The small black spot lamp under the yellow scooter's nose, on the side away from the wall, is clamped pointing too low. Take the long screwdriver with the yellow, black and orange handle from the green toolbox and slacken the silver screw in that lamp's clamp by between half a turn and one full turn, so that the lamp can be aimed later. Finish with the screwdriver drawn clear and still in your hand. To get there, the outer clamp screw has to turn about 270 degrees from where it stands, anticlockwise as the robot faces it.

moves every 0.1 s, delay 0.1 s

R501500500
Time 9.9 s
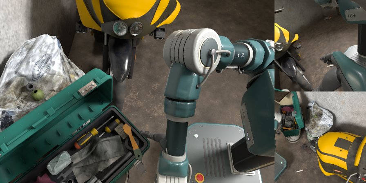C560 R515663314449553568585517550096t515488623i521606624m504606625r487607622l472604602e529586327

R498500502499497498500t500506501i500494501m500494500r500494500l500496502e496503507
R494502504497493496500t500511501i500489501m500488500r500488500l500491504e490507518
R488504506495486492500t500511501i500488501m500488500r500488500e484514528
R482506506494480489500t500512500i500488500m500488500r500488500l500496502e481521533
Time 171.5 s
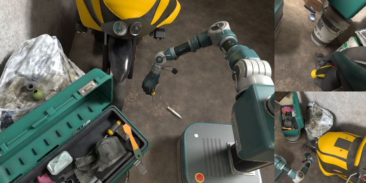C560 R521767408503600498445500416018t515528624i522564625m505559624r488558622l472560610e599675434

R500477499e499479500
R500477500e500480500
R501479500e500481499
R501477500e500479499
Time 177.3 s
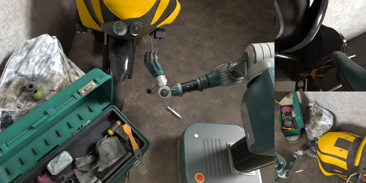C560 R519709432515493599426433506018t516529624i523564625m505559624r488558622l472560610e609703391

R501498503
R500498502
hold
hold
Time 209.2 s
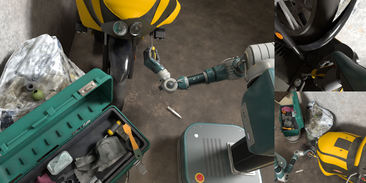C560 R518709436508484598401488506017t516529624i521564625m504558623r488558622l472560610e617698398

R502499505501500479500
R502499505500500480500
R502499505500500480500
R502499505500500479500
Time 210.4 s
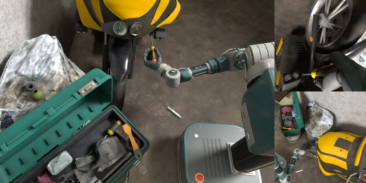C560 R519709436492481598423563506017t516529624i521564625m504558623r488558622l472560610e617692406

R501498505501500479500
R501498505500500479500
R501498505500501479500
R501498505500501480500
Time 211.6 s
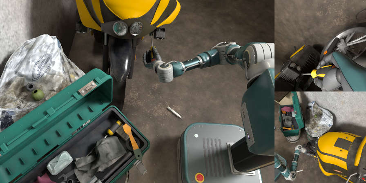C560 R519709436481487597479597508017t516529624i521564625m504558623r488558622l472560610e605688413

R500499499500500500500
hold
R501499499500500500500
R501498494
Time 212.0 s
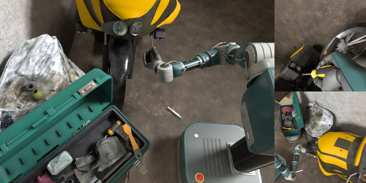C560 R519709436481487597479597508018t516529624i521564625m504558624r488558622l472560610e605688413

R501499490
R500499490
hold
hold
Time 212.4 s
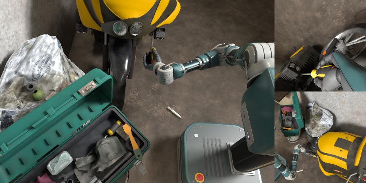C560 R519709433481487597479597508018t516529624i521564625m504558624r488558622l472560610e604690412

R501499500
hold
R501499493
R501500481
R501500469
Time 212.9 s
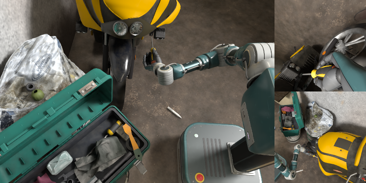C560 R519709431481487597479597508018t516529624i521564625m504558624r488558622l472560610e604690412

R501499461
R501499461
R501499467
R501499478
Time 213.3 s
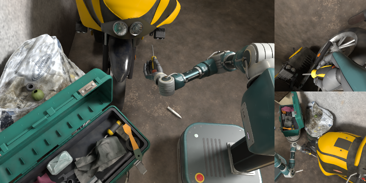C560 R519709416481487597479597508018t516529624i521564625m504558624r488558622l472560610e600696404

hold
hold
hold
hold
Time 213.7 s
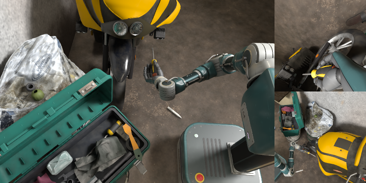C560 R519709413481487597478597508018t516529624i521564625m504558624r488558622l472560610e599697402

hold
hold
hold
hold
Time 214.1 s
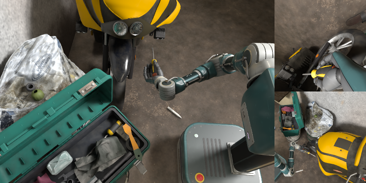C560 R519709413481487597479597508018t516529624i521564625m504558624r488558622l472560610e599697402

hold
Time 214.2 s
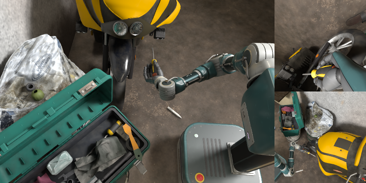C560 R519709413481487597479597508018t516529624i521564625m504558624r488558622l472560610e599697403

hold
hold
hold
hold
hold
hold
hold
hold
hold
hold
hold
hold
hold
Rt504532487
hold
hold
hold
hold
hold
hold
hold
hold
hold
hold
hold
hold
hold
hold
hold
hold
hold
hold
hold
hold
hold
hold
hold
hold
hold
hold
hold
hold
hold
hold
hold
hold
hold
hold
hold
hold
hold
hold
Rt502532487
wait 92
done
